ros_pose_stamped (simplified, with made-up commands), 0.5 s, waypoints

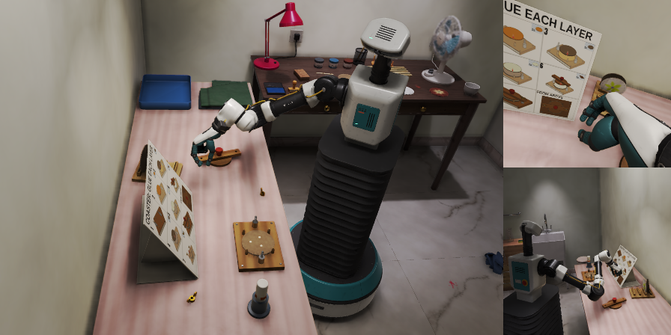R 484 -492 145, 22 18 -96, 33 -94 -10, 13, tips 15 33 124, 24 61 125, 6 61 125, -10 40 66, -21 39 60. Base. Camera 1556 131 1079, -74 -30 -61, -43 90 8
pose: {position: {x: 0.4843, y: -0.4915, z: 0.1455}, orientation: {x: -0.977, y: -0.159, z: -0.126, w: 0.074}}
gripper: {position: 0.0134}
thumb: {thumb_x: 0.0152, thumb_y: 0.0325, thumb_z: 0.1245}
index: {index_x: 0.0242, index_y: 0.0609, index_z: 0.1255}
middle: {middle_x: 0.0063, middle_y: 0.0610, middle_z: 0.1251}
ring: {ring_x: -0.0100, ring_y: 0.0401, ring_z: 0.0663}
little: {little_x: -0.0211, little_y: 0.0388, little_z: 0.0596}
base: {forward: 0.0000, left: 0.0000, turn_left: 0.000}

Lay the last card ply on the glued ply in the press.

pose: {position: {x: 0.4848, y: -0.4905, z: 0.1455}, orientation: {x: -0.977, y: -0.159, z: -0.125, w: 0.074}}
gripper: {position: 0.0135}
thumb: {thumb_x: 0.0153, thumb_y: 0.0326, thumb_z: 0.1245}
index: {index_x: 0.0240, index_y: 0.0606, index_z: 0.1258}
middle: {middle_x: 0.0063, middle_y: 0.0606, middle_z: 0.1255}
ring: {ring_x: -0.0101, ring_y: 0.0402, ring_z: 0.0667}
little: {little_x: -0.0215, little_y: 0.0387, little_z: 0.0596}
base: {forward: -0.0038, left: -0.0209, turn_left: -0.003}
